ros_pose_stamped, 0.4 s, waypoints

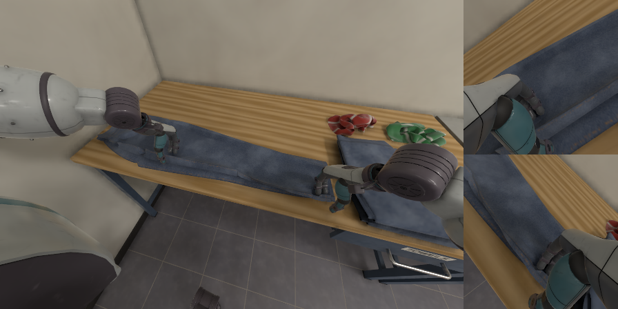R 556 -162 832, -21 -12 -97, 84 49 -24, 50, tips 21 23 153, 30 93 155, 6 93 154. L 483 438 835, -26 -4 -97, -95 -17 26, 50, tips 22 -22 153, 30 -93 155, 5 -93 155. Base. Head 25 50. Camera 224 33 1318, 58 27 -77, 42 -91 0
right_pose: {position: {x: 0.5565, y: -0.1618, z: 0.8317}, orientation: {x: -0.493, y: -0.861, z: 0.106, w: 0.061}}
right_gripper: {position: 0.0501}
right_thumb: {thumb_x: 0.0213, thumb_y: 0.0228, thumb_z: 0.1534}
right_index: {index_x: 0.0297, index_y: 0.0933, index_z: 0.1546}
right_middle: {middle_x: 0.0055, middle_y: 0.0934, middle_z: 0.1544}
left_pose: {position: {x: 0.4829, y: 0.4382, z: 0.8355}, orientation: {x: 0.761, y: -0.635, z: -0.086, w: 0.100}}
left_gripper: {position: 0.0503}
left_thumb: {thumb_x: 0.0216, thumb_y: -0.0223, thumb_z: 0.1533}
left_index: {index_x: 0.0297, index_y: -0.0931, index_z: 0.1546}
left_middle: {middle_x: 0.0054, middle_y: -0.0928, middle_z: 0.1546}
base: {forward: 0.0000, left: 0.0000, turn_left: 0.000}
head: {pan: 0.438, tilt: 0.873}

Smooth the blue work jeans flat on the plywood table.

right_pose: {position: {x: 0.5563, y: -0.1621, z: 0.8286}, orientation: {x: -0.493, y: -0.861, z: 0.109, w: 0.064}}
right_gripper: {position: 0.0523}
right_thumb: {thumb_x: 0.0212, thumb_y: 0.0230, thumb_z: 0.1534}
right_index: {index_x: 0.0304, index_y: 0.0963, index_z: 0.1553}
right_middle: {middle_x: 0.0051, middle_y: 0.0945, middle_z: 0.1554}
left_pose: {position: {x: 0.4628, y: 0.4340, z: 0.8348}, orientation: {x: 0.759, y: -0.638, z: -0.086, w: 0.100}}
left_gripper: {position: 0.0499}
left_thumb: {thumb_x: 0.0218, thumb_y: -0.0219, thumb_z: 0.1527}
left_middle: {middle_x: 0.0053, middle_y: -0.0923, middle_z: 0.1547}
base: {forward: 0.0000, left: -0.0002, turn_left: 0.000}
